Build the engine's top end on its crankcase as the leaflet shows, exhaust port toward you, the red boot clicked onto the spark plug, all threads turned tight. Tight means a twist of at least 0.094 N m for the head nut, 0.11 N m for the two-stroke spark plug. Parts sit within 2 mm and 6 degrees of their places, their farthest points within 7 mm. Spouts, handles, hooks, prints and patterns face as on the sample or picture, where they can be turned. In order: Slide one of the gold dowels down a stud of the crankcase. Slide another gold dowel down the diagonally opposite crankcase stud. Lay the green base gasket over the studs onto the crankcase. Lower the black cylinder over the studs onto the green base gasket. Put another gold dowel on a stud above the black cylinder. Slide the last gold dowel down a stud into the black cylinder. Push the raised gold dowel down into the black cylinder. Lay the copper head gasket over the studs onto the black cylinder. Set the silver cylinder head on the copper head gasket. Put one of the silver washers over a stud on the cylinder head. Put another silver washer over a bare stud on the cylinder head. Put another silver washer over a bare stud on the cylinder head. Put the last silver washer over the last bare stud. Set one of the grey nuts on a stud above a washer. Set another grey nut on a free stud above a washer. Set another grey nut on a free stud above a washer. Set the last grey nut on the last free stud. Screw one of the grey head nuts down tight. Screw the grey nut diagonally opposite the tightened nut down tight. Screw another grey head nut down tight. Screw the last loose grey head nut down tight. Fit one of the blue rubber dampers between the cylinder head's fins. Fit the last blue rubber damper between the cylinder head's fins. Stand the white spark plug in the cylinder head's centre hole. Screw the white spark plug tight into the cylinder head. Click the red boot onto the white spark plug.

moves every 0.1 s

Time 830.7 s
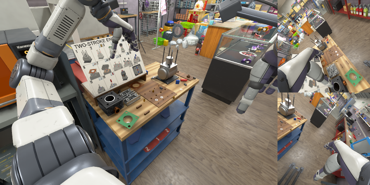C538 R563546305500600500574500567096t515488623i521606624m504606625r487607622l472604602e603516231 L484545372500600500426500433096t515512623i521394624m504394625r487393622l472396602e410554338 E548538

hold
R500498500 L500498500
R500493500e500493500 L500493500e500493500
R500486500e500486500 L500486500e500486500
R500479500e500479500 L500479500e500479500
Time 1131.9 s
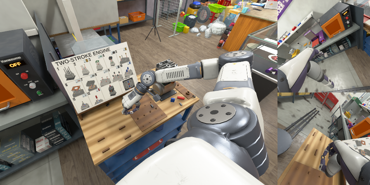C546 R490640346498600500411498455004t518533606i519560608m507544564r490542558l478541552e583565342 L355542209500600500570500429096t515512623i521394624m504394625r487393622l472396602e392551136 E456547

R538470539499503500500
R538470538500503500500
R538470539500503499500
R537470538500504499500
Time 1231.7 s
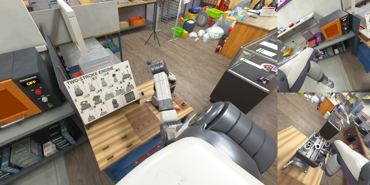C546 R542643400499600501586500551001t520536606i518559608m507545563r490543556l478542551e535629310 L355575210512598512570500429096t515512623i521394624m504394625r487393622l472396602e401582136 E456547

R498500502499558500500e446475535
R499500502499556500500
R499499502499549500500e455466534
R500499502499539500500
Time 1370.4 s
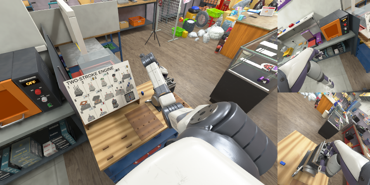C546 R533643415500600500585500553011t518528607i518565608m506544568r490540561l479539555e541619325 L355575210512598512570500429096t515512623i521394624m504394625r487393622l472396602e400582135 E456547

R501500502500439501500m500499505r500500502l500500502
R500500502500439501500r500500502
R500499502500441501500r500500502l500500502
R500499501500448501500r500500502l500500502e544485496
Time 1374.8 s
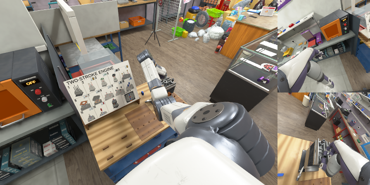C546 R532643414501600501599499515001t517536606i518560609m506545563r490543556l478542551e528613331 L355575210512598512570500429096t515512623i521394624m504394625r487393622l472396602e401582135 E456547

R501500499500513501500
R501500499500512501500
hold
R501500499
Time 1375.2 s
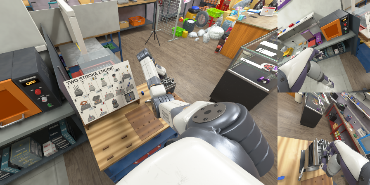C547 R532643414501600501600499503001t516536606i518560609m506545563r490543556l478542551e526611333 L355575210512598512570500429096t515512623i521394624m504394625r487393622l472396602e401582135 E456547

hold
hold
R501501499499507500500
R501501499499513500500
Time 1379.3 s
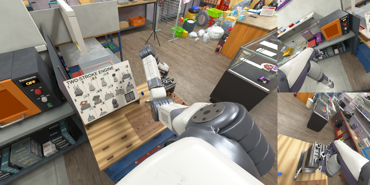C546 R535636414500600500596500527012t517528607i517566608m507544574r490540566l479539559e526615329 L355575210512598512570500429096t515512623i521394624m504394625r487393622l472396602e401582135 E456547

R509500499500467500500
R509500499500467500500
R508500499500467501500
R508500499500468501500
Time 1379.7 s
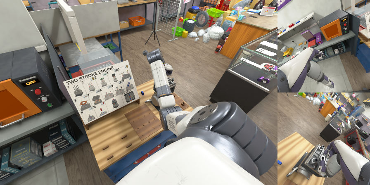C546 R538636413500600500576500565012t517528607i517566608m507544574r490540566l479539559e536621323 L355575210512598512570500429096t515512623i521394624m504394625r487393622l472396602e400582135 E456547

R508500499501468501500
R509500499501467500500
R509499499500467500500e535502488
R509499499500467500500e537498491
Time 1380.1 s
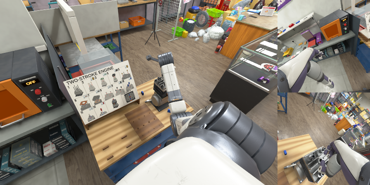C546 R541636413500600500541500591012t517528607i517566608m507544574r490540566l479539559e548623318 L355575210512598512570500429096t515512623i521394624m504394625r487393622l472396602e400582135 E456547

R509499499500468501500e539494492
R508500499500467501500e536493493
R508500498500467501500
R507501498500467500500
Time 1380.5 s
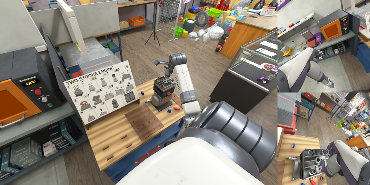C546 R544636412500600500499500600012t517528607i517566608m507544574r490540566l479539559e562621315 L355575210512598512570500429096t515512623i521394624m504394625r487393622l472396602e400582135 E456547

R507501498500468500500
R507501499500467500500
R507501499500467501500
R507501499500467501500
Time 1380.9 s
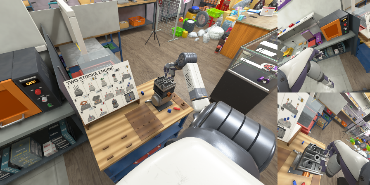C546 R547636412500600500457500590012t517528607i517566608m507544574r490540566l479539559e571616316 L355575210512598512570500429096t515512623i521394624m504394625r487393622l472396602e401582135 E456547

R507501498500468501500
R507501498501467500500
R507501498501467500500
R507501499500467500500
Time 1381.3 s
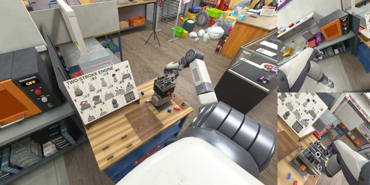C546 R550636411500600500423500563012t517528607i517566608m507544574r490540566l479539559e576610321 L355575210512598512570500429096t515512623i521394624m504394625r487393622l472396602e400582135 E456547

R507501499500467500500
R507501499500467500500
R507501498500467501500
R507501499500468500500
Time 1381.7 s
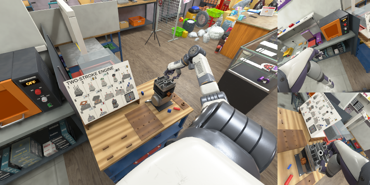C547 R552637411500600500403500525012t517528607i517566608m507544574r490540566l479539559e577601329 L355575210512598512570500429096t515512623i521394624m504394625r487393622l472396602e400582135 E456547

R507501499501470500500
R506501499501473500500
R505501499500478500500
R503502499500483500500
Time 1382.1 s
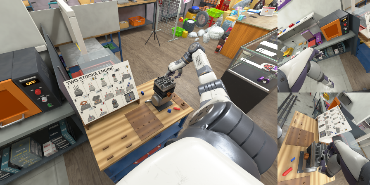C547 R555637410499600500401499489012t517528607i517566608m507544574r490540566l479539559e574592337 L355575210512598512570500429096t515512623i521394624m504394625r487393622l472396602e400582135 E456547

R502508499500490500500
R501514500500495500500
R500515500
R500512500
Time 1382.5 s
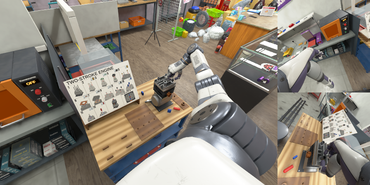C546 R555641410499600500402499479012t517528607i517566608m507544574r490540566l479539559e571591340 L355575210512598512570500429096t515512623i521394624m504394625r487393622l472396602e400582135 E456547

R500508500
hold
hold
hold
Rt501505500i501495500
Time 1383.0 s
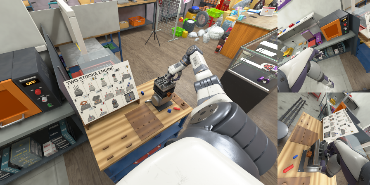C546 R555643410499600500402499480012t517528607i517565608m507544574r490540566l479539559e570591340 L355575210512598512570500429096t515512623i521394624m504394625r487393622l472396602e400582135 E456547

R500500500500501500500
R500500500500502500500i500495500
R500500500500504500500t500502500i500495500
R500500500500515500500i501495500
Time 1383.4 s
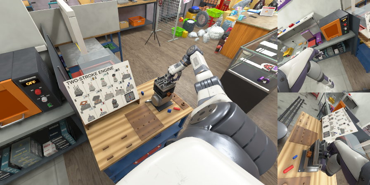C547 R555643410499600500401499484004t518533607i518559608m507544574r490540566l479539559e571592339 L355575210512598512570500429096t515512623i521394624m504394625r487393622l472396602e400582135 E456547

R500500500500528500500t500497500i501494500
R501500500499544500500t500505497i501494496m500500499e520536460
R502500500499555500500t502519489i503484488m500500497r500500498l500500498
R503500500500561500500t504529480i506476478r500500497l501500497
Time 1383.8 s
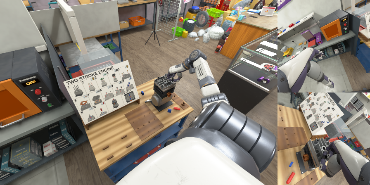C547 R555643410500600499409500541002t518533606i519557608m507544572r490540565l478539558e577603326 L355575210512598512570500429096t515512623i521394624m504394625r487393622l472396602e400582135 E456547

R503499499500562500500t505530477i507474475m500500497r500500497e502538454
R502499498500563500500t505531476i507471474m500500497r500500497l501501497
R501500498500562500500m500500497r500500497e481532471
R500500498500562500500i508470473m500500497r500500497l500500498
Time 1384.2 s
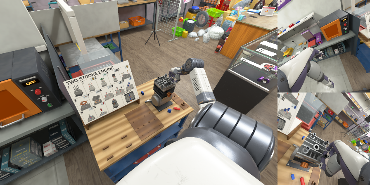C547 R556643410499600499458500591001t519536606i518559609m507544569r490540561l479540555e576616311 L355575210512598512571500429096t515512623i521394624m504394625r487393622l472396602e400582135 E456547

R500500499500562500500t503529476m500500497r500500497l500500498
R500500499499563500500
R500500499499563500500i508469472m500500497r500501498l500501498
R500500499499562500500
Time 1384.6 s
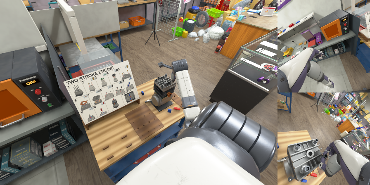C547 R557643409499600500547501588001t519536606i518559609m507544565r490541558l479541553e561624310 L355575210512598512570500429096t515512623i521394624m504394625r487393622l472396602e401582135 E456547

R500500499499562499500
R500500499499562499500m500501498r499501499l500501499
R500500499499562500500
R500500499499562500500
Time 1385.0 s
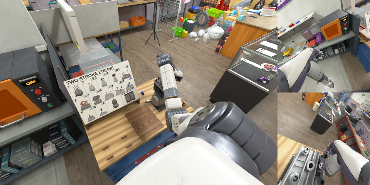C547 R556643409499600500597501525001t519536606i518559609m507545563r490542557l478542552e541622321 L355575210512598512570500429096t515512623i521394624m504394625r487393622l472396602e401582135 E456547

R501499499499561500500r500501499l500500499
R501499499499553499500e460462538
R501499499500542499500e464464531
R501499499500525499500
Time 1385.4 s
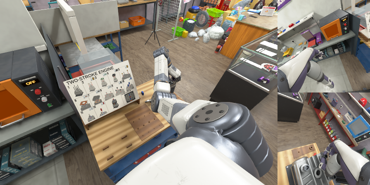C547 R556643409499600499594500466001t519536606i518559609m507545563r490542556l478542551e526608335 L355575209512598512570500429096t515512623i521394624m504394625r487393622l472396602e401582135 E456547

hold
hold
R502499498
hold
R500499499500500500500
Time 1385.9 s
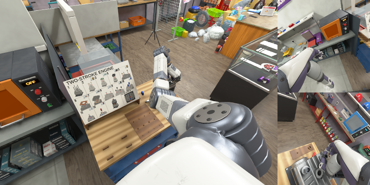C547 R555643409500600499590500457001t519536606i518559609m507545563r490542556l478542551e524605337 L355575209512598512570500429096t515512623i521394624m504394625r487393622l472396602e401582135 E456547

hold
hold
hold
R501499499501498500500t501519487i505478485
R502499498501495501500t500504498i501495498e497505495
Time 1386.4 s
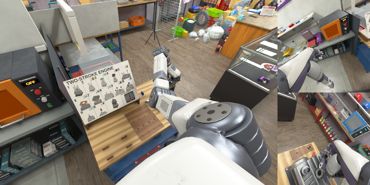C547 R555643409500600499590500457001t519536606i518559609m507545563r490542556l478542551e523605338 L355575209512598512570500429096t515512623i521394624m504394625r487393622l472396602e400582135 E456547

R502499498501484501500t500498500i500502500
R502499499501471500500t500496500i500505500
R502500500501455500500t499494500i499508500m500499502r500499501l500499501
R502500500501444500500t498494500i499505499m500499505r500497503
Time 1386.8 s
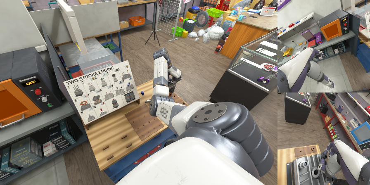C547 R556643409499600500599501489008t520531607i518563609m507545563r490542556l478541551e524613331 L355575210512598512570500429096t515512623i521394624m504394625r487393622l472396602e401582135 E456547

R502500500501439500500t498497499i499502499m500498507r500499506l501498505
R501500501501438500500i500499499m500499507r500499505l501499504
R501500501501437500500t499501500i500499500m500500506e542524466
R501500502501438500500r500500502l501499503
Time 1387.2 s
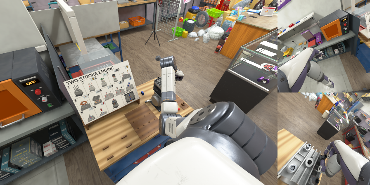C546 R556643409499600499577501564010t518528606i517565608m507543572r490540562l478540555e536625316 L355575210512598512570500429096t515512623i521394624m504394625r487393622l472396602e401582135 E456547

R501499502501438500500r500500502
R501499502501437501500m500500501r500500502
R501499502501437501500r500500502l500500502
R500500502501437501500r500500502
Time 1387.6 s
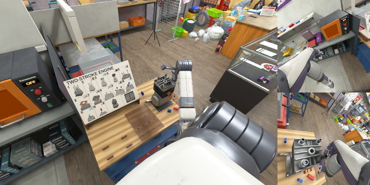C546 R556643410501600499505501600010t517529607i517565608m507543574r490540565l479539558e555626310 L355575210512598512570500429096t515512623i521394624m504394625r487393622l472396602e400582135 E456547

R500500502500438501500
R499500502500438502500
R499499501500438502500m499500501e527466531
R499500501500438502500
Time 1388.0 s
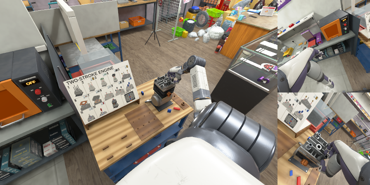C546 R556643410501600499438501579010t517529607i517565608m507543573r490540566l479539559e570616317 L355575210512598512570500429096t515512623i521394624m504394625r487393622l472396602e400582135 E456547

R498500501500437501500
R498500501501439501500m500501501
R499499500501447501500
R500499500501458501500
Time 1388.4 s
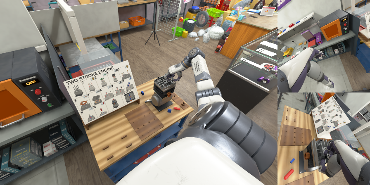C547 R555643410500600500400500501010t517529607i517565608m506544574r490540566l479539559e571599334 L355575210512598512570500429096t515512623i521394624m504394625r487393622l472396602e400582135 E456547

R501499499500475500500
R501499499500489500500
R501500499
hold
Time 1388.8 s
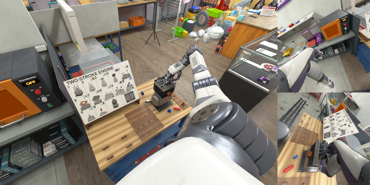C546 R555643410499600500402499479010t517529607i517565608m506544574r490540566l479539559e568592340 L355575210512598512570500429096t515512623i521394624m504394625r487393622l472396602e401582135 E456547

hold
R500500500500501500500t500505500i500495500
R500500500500502500500
Ri501495500
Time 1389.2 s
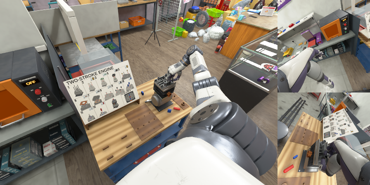C547 R556643410499600500402499480005t517533607i518561608m506544574r490540566l479539559e568592340 L355575210512598512570500429096t515512623i521394624m504394625r487393622l472396602e400582135 E456547

R500500500500504500500t501497500i501494500
R499501501500515500500
R499501501500528500500t501504497i501495497m500500499
R501501500500544499500t502517491i503486489m500500497r500501498l500501498e512540462
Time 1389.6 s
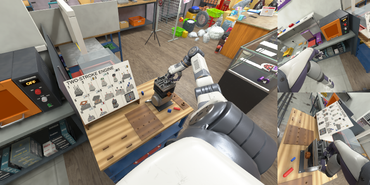C547 R555643410499600500400499498005t518530606i519557608m506544574r490540566l479539559e571597335 L355575210512598512570500429096t515512623i521394624m504394625r487393622l472396602e401582135 E456547

R503500500500552500500t503527483i505478481r500500497l501500497
R503499499500546501500t504531478i507473476m500500497r500500497l501500497
R502499499500533501500m500500497r500500497l501501497
R501499500500524500500t505531476i508471474m500500497r500500497l501500498
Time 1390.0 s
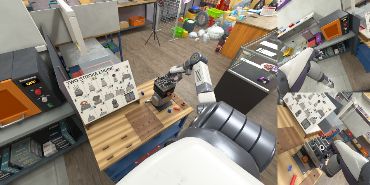C547 R556643410499600500417499556002t517534607i518559608m506544570r490540562l479540555e573611321 L355575210512598512570500429096t515512623i521394624m504394625r487393622l472396602e401582135 E456547

R501500500500521500500m500500497r500500497l500500498
R501500500500521500500t504527480i507472477m500500497r500500497l500500498
R501500500499523500500t503523484i506474481m500500497l500500498
R501500500499535499500t502519487i505477484m500500497r500501497l500501498
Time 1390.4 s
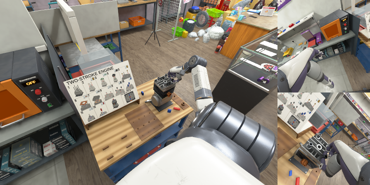C546 R556643410499600500437499578002t518534607i518559609m506544566r490540559l479540553e571616316 L355575210512598512570500429096t515512623i521394624m504394625r487393622l472396602e401582135 E456547

R501500499499550499500t501515490i504481488m500500497l500501498e476525481
R501500498499559500500t501516490m500500497r500501498
R501500498499562500500t502519487i505478485m500501498l500501499
R501500498499563500500t502522485i505476482r499501499
